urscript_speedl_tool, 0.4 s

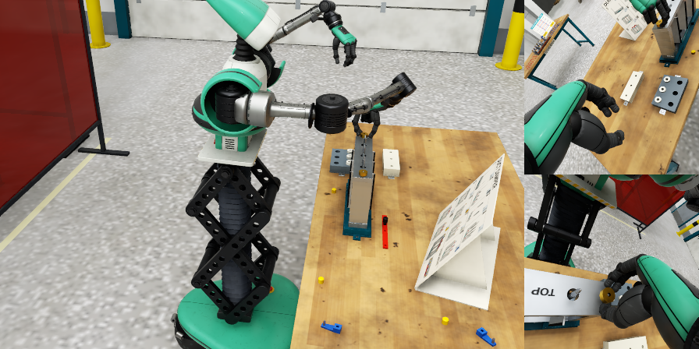R 357 785 1712, -2 100 2, -83 -3 56, 26, tips 15 26 124, 24 68 125, 7 68 125, -10 40 66, -21 39 60. L 317 654 2100, -1 100 0, -70 0 72, 29, tips 15 -25 125, 24 -68 125, 7 -69 125, -10 -40 66, -22 -39 60. Base. Camera 1012, 0 49 87, 100 0 0

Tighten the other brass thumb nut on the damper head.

speedl(in_tool([0.002, -0.001, -0.003, 0.00, 0.01, -0.50]), a=5) # right
rq_move(244) # right
set_thumb([0.002, 0.022, -0.008]) # right
set_index([-0.002, -0.007, -0.005]) # right
set_middle([-0.001, -0.007, -0.005]) # right
set_ring([0.000, 0.000, -0.007]) # right
set_little([0.000, -0.001, -0.007]) # right
speedl(in_tool([0.000, 0.000, 0.000, 0.00, 0.00, 0.00]), a=5) # left
rq_move(178) # left
set_thumb([0.000, 0.000, 0.000]) # left
set_index([0.000, 0.000, 0.000]) # left
set_middle([0.000, 0.000, 0.000]) # left
set_ring([0.000, 0.000, 0.000]) # left
set_little([0.000, 0.000, 0.000]) # left
set_base([0.000, 0.000, 0.000])
